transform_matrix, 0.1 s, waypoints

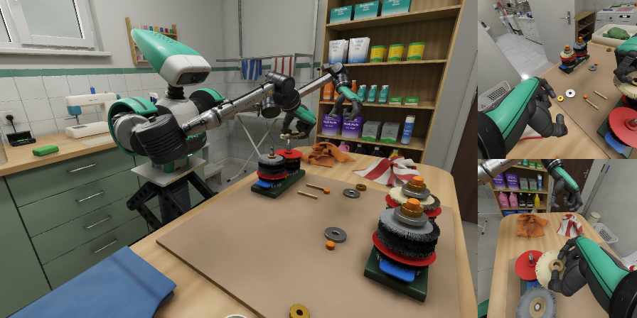R 525 49 212, -30 30 -91, 71 70 0, 14, tips 17 26 107, 18 66 108, 7 45 65, -10 42 58, -22 41 52. L 645 222 230, -23 -36 -91, -83 55 -1, 24, tips 16 -20 107, 16 -74 108, 6 -43 74, -10 -40 66, -21 -39 60. Base. Camera 734 -709 413, -46 82 -35, 88 48 -3
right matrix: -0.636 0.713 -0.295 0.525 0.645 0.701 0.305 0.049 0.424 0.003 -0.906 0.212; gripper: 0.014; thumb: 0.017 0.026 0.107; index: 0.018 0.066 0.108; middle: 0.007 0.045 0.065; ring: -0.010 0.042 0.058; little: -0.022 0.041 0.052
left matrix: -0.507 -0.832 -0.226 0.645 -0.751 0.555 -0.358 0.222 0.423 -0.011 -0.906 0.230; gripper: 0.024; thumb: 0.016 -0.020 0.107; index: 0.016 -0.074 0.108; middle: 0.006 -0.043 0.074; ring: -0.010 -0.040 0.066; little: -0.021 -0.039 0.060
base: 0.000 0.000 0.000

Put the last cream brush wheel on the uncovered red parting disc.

right matrix: -0.637 0.714 -0.291 0.507 0.650 0.700 0.296 0.082 0.415 -0.001 -0.910 0.207; gripper: 0.000; thumb: 0.017 0.029 0.105; index: 0.017 0.062 0.106; ring: -0.011 0.042 0.057; little: -0.021 0.040 0.054
left matrix: -0.505 -0.830 -0.235 0.644 -0.752 0.558 -0.352 0.222 0.423 -0.001 -0.906 0.230; thumb: 0.017 -0.020 0.107; middle: 0.006 -0.044 0.073
